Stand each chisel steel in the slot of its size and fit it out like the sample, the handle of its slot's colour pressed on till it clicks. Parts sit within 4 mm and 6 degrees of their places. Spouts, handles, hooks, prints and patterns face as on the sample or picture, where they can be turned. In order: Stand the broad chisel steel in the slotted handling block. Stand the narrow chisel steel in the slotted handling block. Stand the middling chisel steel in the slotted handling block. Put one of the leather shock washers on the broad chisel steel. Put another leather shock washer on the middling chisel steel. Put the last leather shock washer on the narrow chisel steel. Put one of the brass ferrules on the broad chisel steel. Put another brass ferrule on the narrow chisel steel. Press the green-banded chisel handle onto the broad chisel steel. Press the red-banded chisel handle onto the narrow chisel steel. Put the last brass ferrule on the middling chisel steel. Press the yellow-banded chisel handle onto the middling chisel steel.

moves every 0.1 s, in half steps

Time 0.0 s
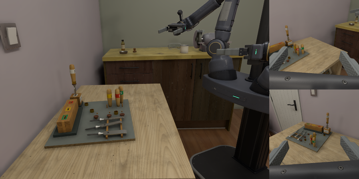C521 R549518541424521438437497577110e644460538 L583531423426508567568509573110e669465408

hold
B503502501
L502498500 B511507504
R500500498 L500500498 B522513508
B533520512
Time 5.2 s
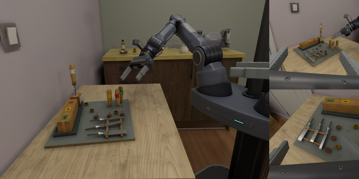C521 R492562447442557442440519578110e566507545 L560530357418508556557509582110e647465354

R501472558511514511500e545566540
R503474558511514511500e543558532
R503476556511514511500e540550524
R503478553509512509500e538544519
R504480549507512509500e535540515
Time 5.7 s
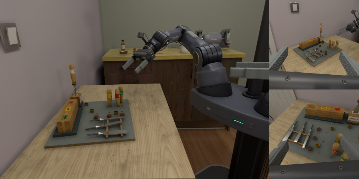C521 R493555463430556455449506586110e578522553 L560531357418508556557509582110e647465355

R502482540505510507500e527530510
R503486532506508505500e521522508
R502492520504506504500e512514503
R503496508502504502500e506506503
hold
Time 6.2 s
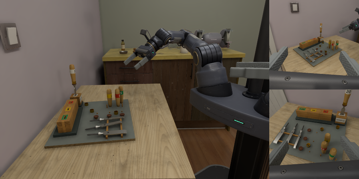C521 R493552470425554462455500589110e583528555 L560531357418508556557509582110e647465355

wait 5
R502498500
hold
hold
hold
L498502500
L490510503498502496500
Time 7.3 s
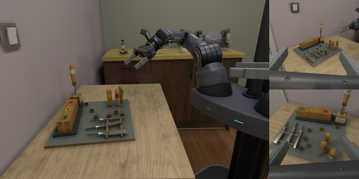C521 R493552470425554463455500589110e583527555 L559531357418508556557509582110e647465354

L477524506495504490500
L463538509491504485500
L451550514489506483500e464512475
L438560519486506479500e455516468
L430568522484506479500e447520465
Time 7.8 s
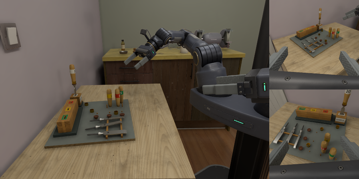C521 R493552470425555463455500590110e583528555 L546543361423526559562508578110e638468349

L421570529482506478500e437524466
L412572538482504480500e429530464
L404568546479502482500e423536465
L399564553481500486500e419544467
L394556563483496488500e414552470
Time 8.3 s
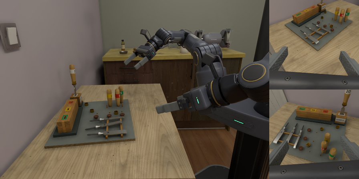C521 R493553470425555463455500589110e583528555 L521562373431547555566510575110e619477339

L396544567487492493500e418556475
L395532573488488497500e416564479
L401518572492486497500e421568483
L408508570498482500500
L414500565502476500500
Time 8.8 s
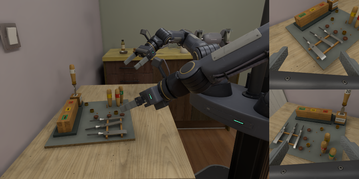C521 R493552470425555463455500590110e583528555 L494569392427553543557512582110e597494334

L427496554504474498500e436570498
L438490545506476499500e444570497
L449492534508476497500e452570498
L460494525510476495500e459560504
R504498498 L468496519510478495500e465554507
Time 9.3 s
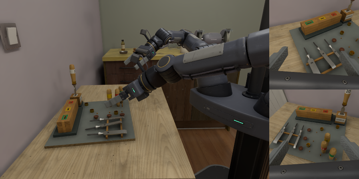C521 R493553470425555463455500589110e583528555 L479568402421554529537504593110e582511335

L479496512508482497500e473544506
L485498507506486497500e482532504
L492498503504490498500e488520505
Le494510503
hold
